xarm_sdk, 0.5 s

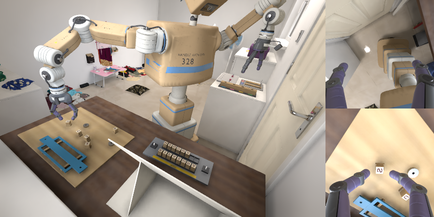R -64 -669 797, 0 0 -100, 43 90 0, 38, tips 0 -28 146, 0 27 146. L 308 200 1090, 0 0 -100, 0 -100 0, 126, tips 0 75 146, 0 -74 147. Base. Camera 693 -632 1292, -68 50 -54, 54 84 10
right.set_servo_cartesian([-64.1, -669.2, 797.2, 179.8, 0.0, 154.8])
right.set_gripper_position(259)
right.move_thumb(0.0, -27.9, 146.4)
right.move_index(0.0, 27.2, 146.4)
left.set_servo_cartesian([308.1, 200.4, 1089.7, -179.9, 0.0, 0.0])
left.set_gripper_position(850)
left.move_thumb(0.0, 74.6, 146.0)
left.move_index(0.0, -74.0, 146.6)
base.move(0.0, 0.0, 0.0)

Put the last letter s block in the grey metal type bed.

right.set_servo_cartesian([-63.3, -669.3, 784.8, 179.8, 0.0, 154.8])
right.set_gripper_position(181)
right.move_thumb(0.0, -21.9, 146.4)
right.move_index(0.0, 22.2, 146.4)
left.set_servo_cartesian([307.9, 200.2, 1089.8, -179.9, -0.1, 0.0])
